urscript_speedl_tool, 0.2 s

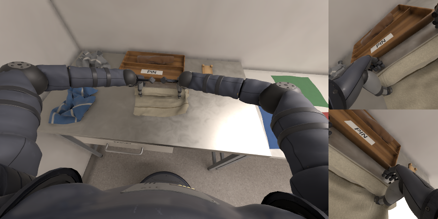R 91 586 507, 1 100 0, 7 0 100, 66, tips 15 6 124, 21 87 125, 4 88 125, -12 88 122, -27 89 109. L -136 587 521, 0 100 0, -7 0 -100, 67, tips 15 -6 125, 21 -87 126, 4 -88 125, -12 -88 122, -27 -90 109. Base. Head 6 57. Camera 1466, 0 84 54, 100 0 0

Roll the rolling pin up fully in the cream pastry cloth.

speedl(in_tool([0.004, 0.000, -0.061, 0.00, 0.00, 0.00]), a=5) # right
rq_move(79) # right
set_thumb([0.000, 0.000, 0.000]) # right
set_index([0.000, 0.000, 0.000]) # right
set_middle([0.000, 0.000, 0.000]) # right
set_ring([0.000, 0.000, 0.000]) # right
set_little([0.000, 0.000, 0.000]) # right
speedl(in_tool([0.003, -0.003, -0.061, 0.00, 0.00, 0.00]), a=5) # left
rq_move(78) # left
set_thumb([0.000, 0.000, 0.000]) # left
set_index([0.000, 0.000, 0.000]) # left
set_middle([0.000, 0.000, 0.000]) # left
set_ring([0.000, 0.000, 0.000]) # left
set_little([0.000, 0.000, 0.000]) # left
set_base([0.000, 0.000, 0.00])
set_head([0.00, 0.00])
